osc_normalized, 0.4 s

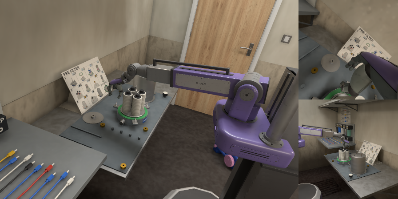R 720 -202 901, 0 -1 -100, 98 -21 0, 44, tips 15 18 122, 23 77 123, 6 77 123, -8 31 78, -18 32 70. Base. Camera 341 907 1555, 12 -86 -49, -97 -22 14

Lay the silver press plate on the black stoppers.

[0.507, 0.155, -0.457, 0.006, 0.005, 0.091, 0.06, 0.000, 0.000, 0.000, 0.000, 0.000, 0.000, 0.000, 0.000, 0.000, 0.000, 0.000, 0.000, 0.000, 0.000, 0.000, 0.000, 0.000, 0.000]
